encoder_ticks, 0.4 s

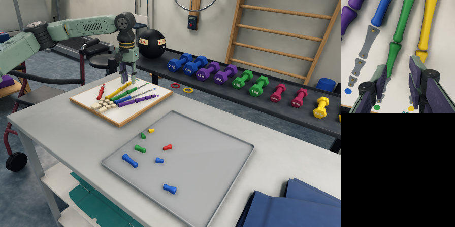R joints -28 100 80 87 80 100 101, 757 -153 79, 1 0 -100, -31 95 0, 30. Torso joints 564. Base. Camera 126 -839 511, 68 48 -55, 60 -80 5
1726,3191,2957,3041,2961,3190,3201,30,564,0,0,2048

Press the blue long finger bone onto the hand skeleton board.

1787,3218,2953,3139,2912,3175,2863,30,564,0,0,2048
